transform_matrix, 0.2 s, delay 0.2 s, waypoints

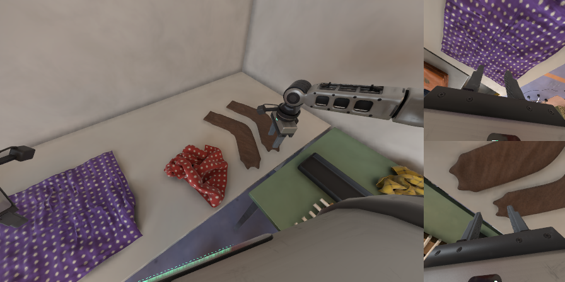R 395 -371 887, 0 0 -100, 96 -29 0, 55. L 318 385 983, -1 30 -95, -77 -61 -19, 45. Base. Head -17 52. Camera 112 -23 1341, 59 -18 -78, -30 -96 0
right matrix: 0.293 0.956 0.000 0.395 0.956 -0.293 0.004 -0.371 0.004 -0.001 -1.000 0.887; gripper: 0.055
left matrix: 0.634 -0.773 -0.006 0.318 -0.737 -0.606 0.299 0.385 -0.234 -0.185 -0.954 0.983; gripper: 0.045
base: 0.000 0.000 0.000
head: -0.301 0.900

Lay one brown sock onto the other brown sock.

right matrix: 0.293 0.956 -0.003 0.397 0.956 -0.293 0.006 -0.398 0.005 -0.005 -1.000 0.867
left matrix: 0.635 -0.772 -0.004 0.318 -0.736 -0.607 0.301 0.385 -0.235 -0.189 -0.954 0.983
head: -0.295 0.897
